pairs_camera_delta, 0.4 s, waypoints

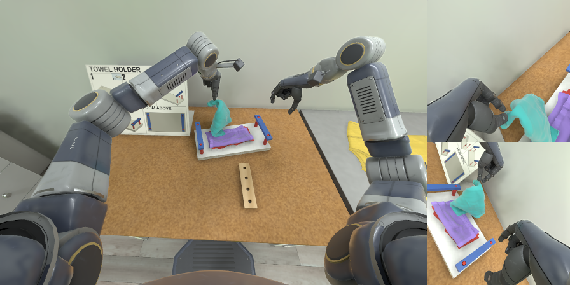R 259 -142 545, 0 62 79, -60 -63 50, 42, tips 15 7 124, 15 86 125, 7 43 74, -9 40 66, -21 39 59. L 5 -204 615, 0 62 79, -18 78 -61, 0, tips 16 -35 125, 19 -53 126, 7 -45 63, -10 -43 56, -22 -42 51. Base. Head 0 52. Camera 1374, 0 -62 -79

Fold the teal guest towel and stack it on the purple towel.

R: position x=+0 y=+0 z=+0 thumb thumb_x=+0 thumb_y=+0 thumb_z=+0 middle middle_x=+0 middle_y=+0 middle_z=+0 ring ring_x=+0 ring_y=+0 ring_z=+0 little little_x=+0 little_y=+0 little_z=+0 | L: position x=+7 y=-33 z=-54 rotation rx=-0.1 ry=+0.0 rz=+0.0 thumb thumb_x=-1 thumb_y=-15 thumb_z=-5 index index_x=-1 index_y=+16 index_z=-7 middle middle_x=+0 middle_y=+0 middle_z=+0 ring ring_x=+0 ring_y=+0 ring_z=+0 little little_x=+0 little_y=+0 little_z=+0 | base forward=+0 left=+0 turn_left=+0.0
